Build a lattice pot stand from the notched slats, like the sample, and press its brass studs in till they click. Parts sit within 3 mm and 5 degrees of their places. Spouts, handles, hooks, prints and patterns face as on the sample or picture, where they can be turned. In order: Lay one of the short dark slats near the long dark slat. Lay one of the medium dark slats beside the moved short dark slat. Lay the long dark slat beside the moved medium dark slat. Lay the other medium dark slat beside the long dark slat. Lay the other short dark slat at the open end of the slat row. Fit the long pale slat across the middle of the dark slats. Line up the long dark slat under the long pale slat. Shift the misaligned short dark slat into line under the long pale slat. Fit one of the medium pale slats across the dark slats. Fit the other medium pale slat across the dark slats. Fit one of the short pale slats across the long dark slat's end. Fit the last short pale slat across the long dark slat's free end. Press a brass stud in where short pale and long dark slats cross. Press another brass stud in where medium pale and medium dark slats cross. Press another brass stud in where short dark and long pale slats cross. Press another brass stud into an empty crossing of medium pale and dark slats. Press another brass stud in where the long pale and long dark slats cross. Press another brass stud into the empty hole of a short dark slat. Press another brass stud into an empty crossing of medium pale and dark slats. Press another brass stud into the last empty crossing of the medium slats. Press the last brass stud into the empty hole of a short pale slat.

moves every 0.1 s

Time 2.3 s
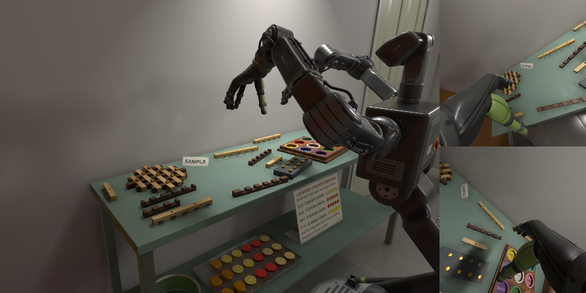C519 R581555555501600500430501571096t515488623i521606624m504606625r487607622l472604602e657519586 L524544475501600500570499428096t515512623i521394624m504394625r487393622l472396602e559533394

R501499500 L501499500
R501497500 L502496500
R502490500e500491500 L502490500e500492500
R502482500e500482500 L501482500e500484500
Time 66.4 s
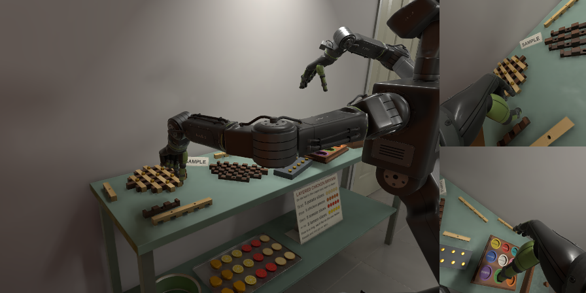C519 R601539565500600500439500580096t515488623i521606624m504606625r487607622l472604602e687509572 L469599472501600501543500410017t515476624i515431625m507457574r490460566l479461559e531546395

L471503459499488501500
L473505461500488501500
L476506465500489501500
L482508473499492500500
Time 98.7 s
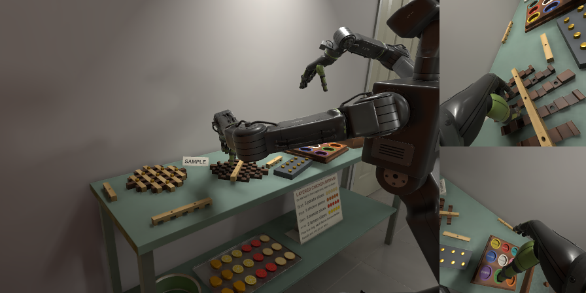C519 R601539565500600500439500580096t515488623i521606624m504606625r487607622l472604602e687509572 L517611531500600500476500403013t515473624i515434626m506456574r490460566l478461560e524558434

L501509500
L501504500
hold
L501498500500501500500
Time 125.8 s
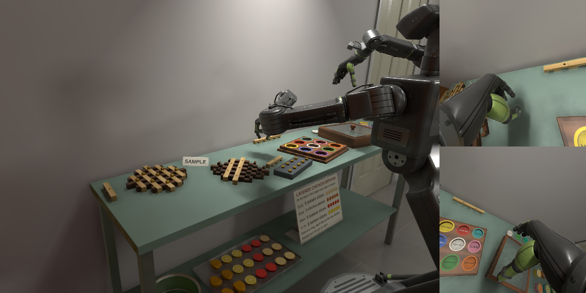C519 R651539605500600500457500590096t515488623i521606624m504606625r487607622l472604602e736509594 L556600585503600507591500459012t515472624i515433625m507456574r490460566l479461560e550559499

L502497509500503500500t500503501i500498501
L505495522499507501500
L508495534499510502500i500498500
R502500501 L509497542499512502500t500501500
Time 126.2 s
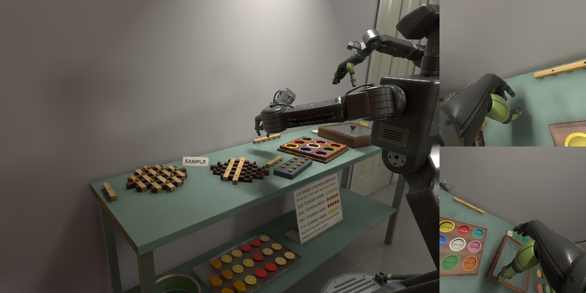C519 R651539605500600500457500590096t515488623i521606624m504606625r487607622l472604602e736509594 L558599596502600505586501449016t515475625i515431626m507456574r490460566l479461560e552559506

L509498545500514502500
L509500545500514502500
L509501545500514503500
L509502544500514503500e522494533
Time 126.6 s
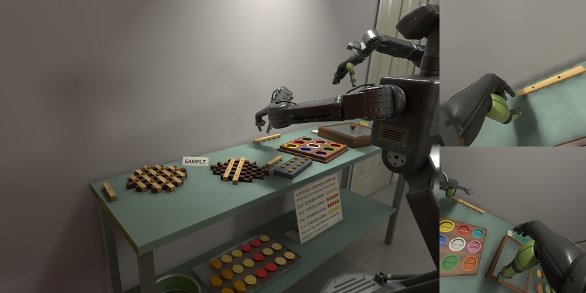C519 R651540606500600500457500590096t515488623i521606624m504606625r487607622l472604602e736509594 L562600617500600503573503432017t515475625i515431625m507456575r490460566l479461560e560558521

L509504541500513502500
L508506537501511502500
L506509528501509502500
L503509517501506501500
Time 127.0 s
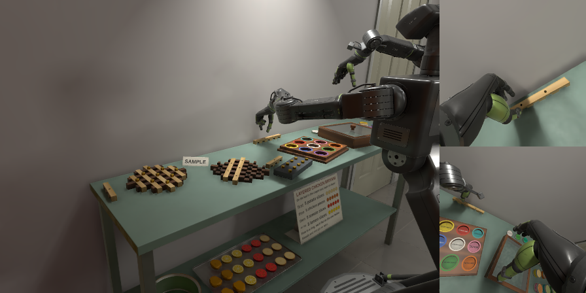C519 R651540606500600500457500590096t515488623i521606624m504606625r487607622l472604602e736509594 L564603630498600503562504422017t515475625i515431625m507456575r490460566l479461560e570557532

L502505508501503501500
hold
L500499499
hold
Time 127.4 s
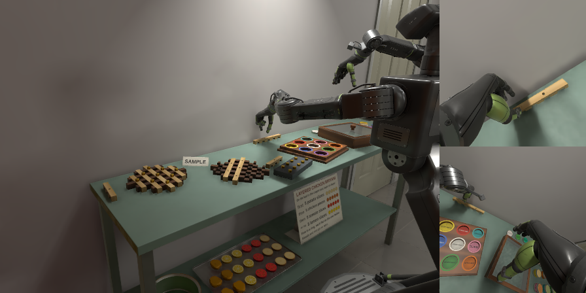C519 R651540605500600500457500590096t515488623i521606624m504606625r487607622l472604602e736509594 L565605633497600504560505420017t515475625i515431625m507456575r490460566l479461560e572557534

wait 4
L500499498
hold
hold
hold
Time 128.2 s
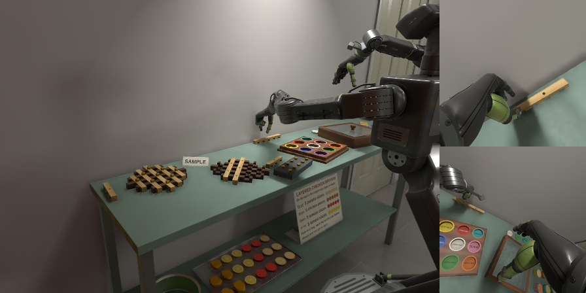C519 R651540606500600500457500590096t515488623i521606624m504606625r487607622l472604602e736509594 L564605633497600504560505420017t515475625i515431625m507456575r490460566l479461560e571558534

L503507500
L506516502
L505520501
L502518500
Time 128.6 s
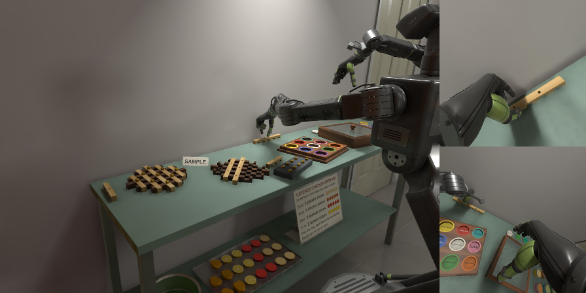C519 R651540606500600500457500590096t515488623i521606624m504606625r487607622l472604602e736509594 L566611633497600504560505420017t515475625i515431625m507456575r490460566l479461560e573560534

L500514499500500500500
L500509499
hold
hold
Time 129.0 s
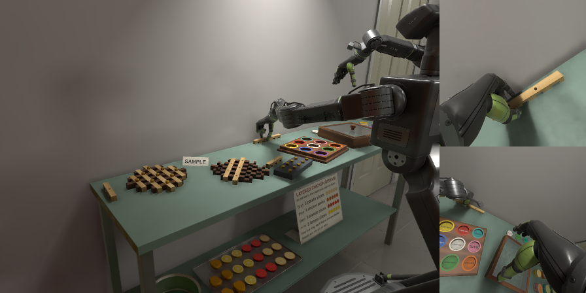C519 R651540606500600500457500590096t515488623i521606624m504606625r487607622l472604602e736509594 L566616633497600504560505420017t515475625i515431625m507456575r490460566l479461560e575562535

Lt500493500i500506500
Lt500497500i500504500
Lt501493499i501506499m500500498r500500499l500500499
Lt500495500i500505500m499500500r499500500l500501500
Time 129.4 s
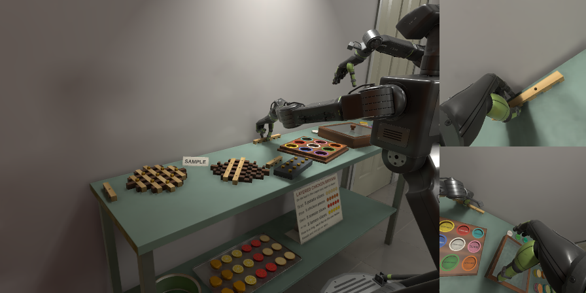C519 R651540606500600500457500590096t515488623i521606624m504606625r487607622l472604602e736509594 L566616633497600504560505420010t515471624i515436625m507456574r490460566l479461559e575562535

Li500504500r499500500
Lt500501500i500499500m500500501
Lt500496498i500503498m500500499r500500499l501500499
Lt501492497i501508497m500500497r501500497l501499497
